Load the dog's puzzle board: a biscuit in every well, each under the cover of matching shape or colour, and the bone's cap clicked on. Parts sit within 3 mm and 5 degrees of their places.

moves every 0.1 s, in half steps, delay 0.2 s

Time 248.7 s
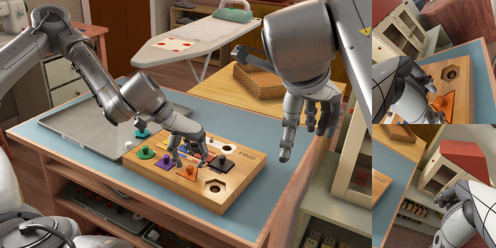C531 R552580372500600500571500570104t509490633i525612635m507613635r489613631e541558272 L504631428505600500400505503023t514476634i517422635m507453580r489456571e407559480

L443484585500488500500
L439494597500486500500e408490513
L439498597500486500500e409490507
L439500594501486502500e411494503
L438502595501486502500e414496500
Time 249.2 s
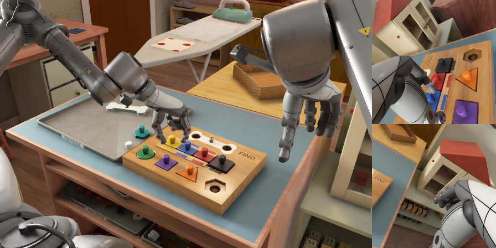C531 R552580372500600500571500570104t509490633i525612635m507613635r489613631e541558272 L492626447506600500400506493023t514476634i517422635m507453580r489456571e388556483

L438502595501486502500
L439504597500486500500
L439510594500486500500
L442516590501486502500
L451528575501486502500e459508494
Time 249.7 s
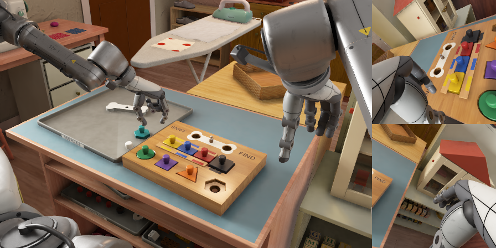C531 R552580372500600500571500570104t509490633i525612635m507613635r489613631e541558272 L476627473505600500402505480023t514476634i517422635m507453580r489456571e365556483

L464536556503488501500
L480534533502490499500
L490528511500492500500
L496516500
hold
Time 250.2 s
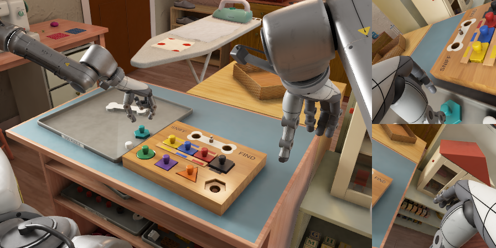C531 R552580372500600500571500570104t509490633i525612635m507613635r489613631e541559273 L466634489505600501405505470023t514476634i517422635m507453580r489456571e354560482

hold
hold
hold
L500520500t500497500i499502500
L500536500t501496500i500503500
L498540501t501496500i500504500
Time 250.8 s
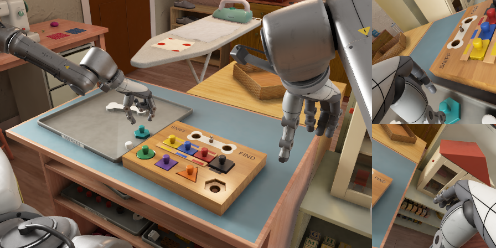C531 R552580372500600500571500570104t509490633i525612635m507613635r489613631e541558273 L466636489505600501405505469022t514476634i516422635m507453580r489456571e354562483

L498534501t501496500i500504500
L497524499i500504500
L499514498t501497500i500504500
L499506498t500501500i500501500
Lt500498500i500502500m500500499r500500499
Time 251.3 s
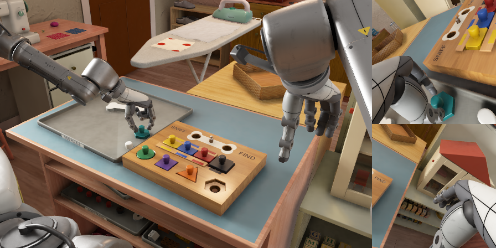C531 R552580372500600500571500570104t509490633i525612635m507613635r489613631e541558273 L466644489505600501405505469014t515470634i517427635m507453580r489456571e355566485

Lt500498500i500502500m500500497r500500497
Lm500500497
Lt500497500i500502500m500500497r500500497
Lt500497499i500503499m500500498
Lt500495499i500505499m500500497r500499498
Lt500495499m500500497r500499498
Lt500496499m500500497r500499497
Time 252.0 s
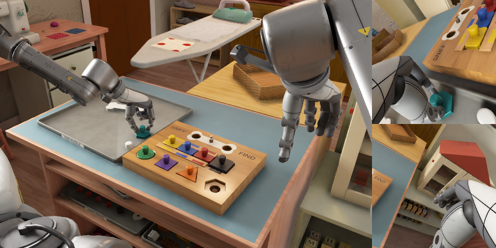C531 R552580372500600500571500570104t509490633i525612635m507613635r489613631e541559273 L466644489505600501405505469009t516467634i517431635m507453576r489456567e355566485

Lt500496499i500504499m500499497
Lt500496499r500499498
Lt500497500
L499496498502498499500t500496499
L499488498t500496499
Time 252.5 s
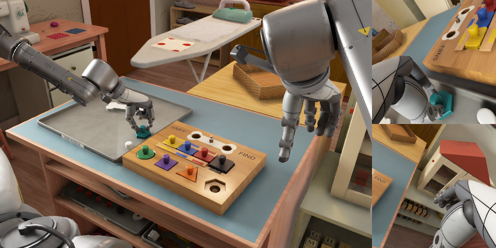C531 R552580372500600500571500570104t509490633i525612635m507613635r489613631e541558273 L466644489505600501405505469007t516465633i517433635m507452571r489455563e355566485

L499472498500500500500t500496499i501504499
L499452498500502500500e498462489
L509434483500506500500
L524422465500510500500
L541432443500512500500
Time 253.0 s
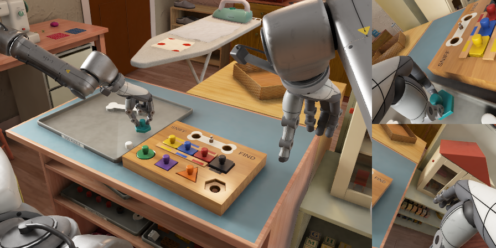C531 R552580373500600500571500570104t509490633i525612635m507613635r489613631e541558273 L466636489505600502405505469007t516465634i517433635m507452571r489454563e354563483

L553454425500512500500
L561476415500512500500e574478503
L564490411500512500500e583480502
L565498410500512500500
L564502411500512500500
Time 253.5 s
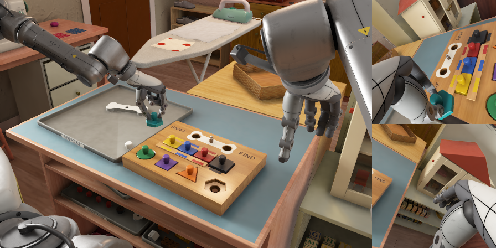C531 R552580372500600500571500570104t509490633i525612635m507613635r489613631e541558273 L480623471505600501402505480007t516465634i517433635m507452571r489454563e365554483

L562502412500512500500
L562502412499512498500e589492489
L564502411499512498500
L564500411499512498500
L564500411499512498500
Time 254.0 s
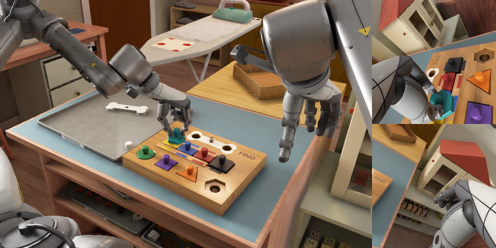C531 R552580372500600500571500570104t509490633i525612635m507613635r489613631e541558273 L497623447505600501401505491007t516465634i517433635m507452571r489454563e389552482

L562502412499512498500e591498469
L562506412499512498500e591500465
L560512413499512498500e589506462
L549524429499512498500
L534536452501512497500
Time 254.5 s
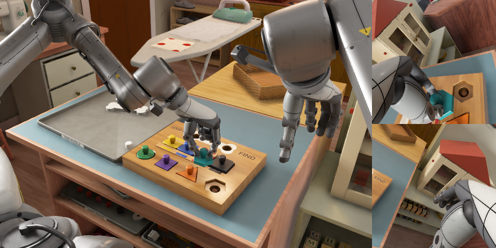C531 R552580372500600500571500570104t509490633i525612635m507613635r489613631e541558273 L515623423504600500400504502007t516465634i517433635m507452571r489454563e414552475

L518538475501508497500
L504534491
L497520499
L496508500
hold
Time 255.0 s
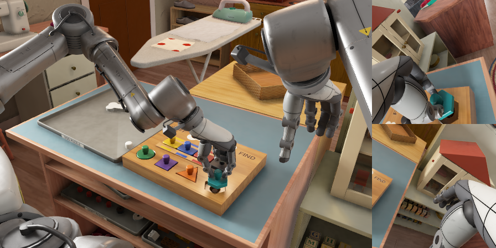C531 R552580372500600500571500570104t509490633i525612635m507613635r489613631e541558273 L522632414505600500401505509007t516465634i517433635m507452571r489454563e427558470

hold
L495510503
L491520505t500497499
L493522504t500497499i500503499
L497518502t500498500m500500501r500501501
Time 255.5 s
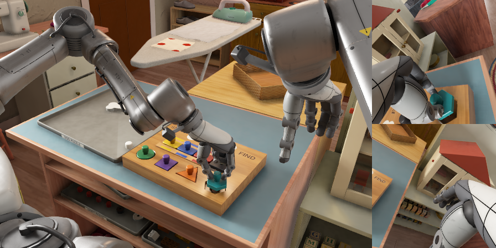C531 R552580372500600500571500570104t509490633i525612635m507613635r489613631e541558273 L522633414505600500401505509007t516465634i517433635m507452571r489454563e427560471

L497514499t500498500i500502500
L497512499t500497500m500501502
Lt500496499i500501500r500500501
Lt500497499i500503499
Lt500497499m500500501r500500501
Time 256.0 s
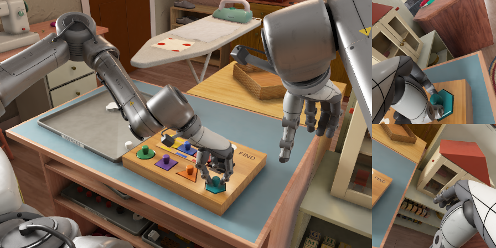C531 R552580372500600500571500570104t509490633i525612635m507613635r489613631e541558273 L522637414505600500401505509007t516466634i517433635m507453572r489455564e427564472

Lt499497499
Lt500498500i500502500
Lt500499500i500501500
Lt500501500i500499500m500500499
hold
Lt500501500i500499500
Lt500502500i500499500
Lt499504500i500497500
Lt499509500i500493500m500500502r500501502
Lt498514500i500490500m500499504r500501504
Lt497518500i499488500m500499504r500501504
Li500490500m500500505r500500503
